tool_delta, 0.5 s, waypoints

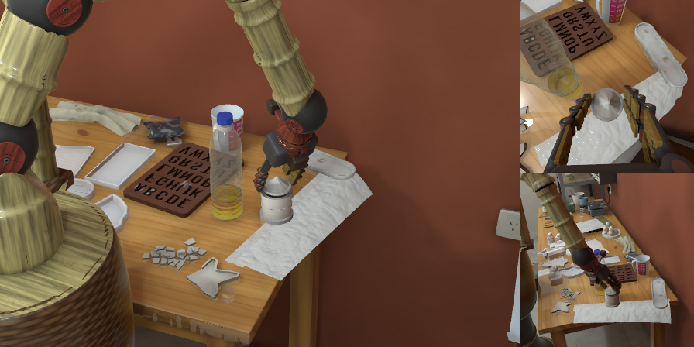R 32 977 1488, -17 85 50, 88 -10 46, 59. Camera 1070, 0 54 84, 100 0 0

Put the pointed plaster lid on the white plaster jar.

R497498505500500500491
